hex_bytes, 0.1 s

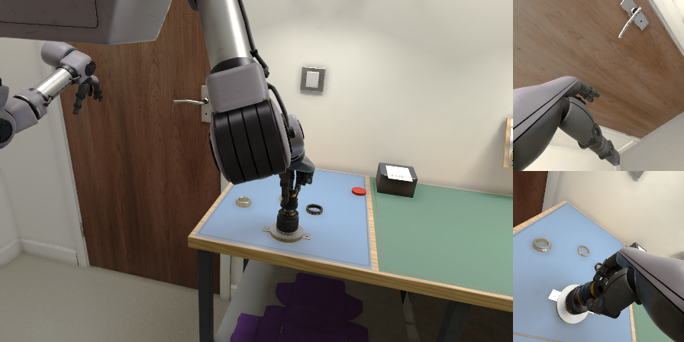R 107 424 825, 2 100 -1, 42 0 91, 32, tips 15 22 124, 22 69 125, 5 69 125, -12 42 56, -28 40 51. L -551 292 1167, -25 94 24, -23 18 -96, 96, tips 15 12 123, 26 -105 124, 5 -106 125, -16 -106 122, -40 -102 103. Base. Camera 544, 2 40 92, 100 -5 0

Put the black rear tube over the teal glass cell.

8007FF82D800800800D08800800800800800800800800800800800800800800800800800800800800800000800800800800800800800800800800800800800800800800800800
